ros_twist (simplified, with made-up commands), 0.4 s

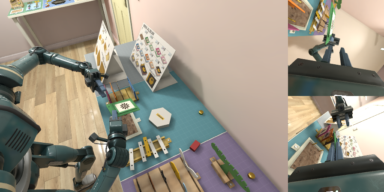R 435 -7 156, 19 97 -15, 24 11 96, 2. L 423 109 191, 20 -98 -5, 26 1 97, 26. Base. Camera 434 -433 711, 22 62 -75, 91 -40 -7

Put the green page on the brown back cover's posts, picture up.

right_twist: {linear: {x: -0.004, y: 0.021, z: 0.074}, angular: {x: 0.17, y: 0.02, z: -0.23}}
right_gripper: {position: 0.000}
left_twist: {linear: {x: 0.000, y: 0.000, z: 0.000}, angular: {x: 0.00, y: 0.00, z: 0.00}}
left_gripper: {position: 0.026}
cmd_vel: {linear: {x: 0.000, y: 0.000}, angular: {z: 0.000}}
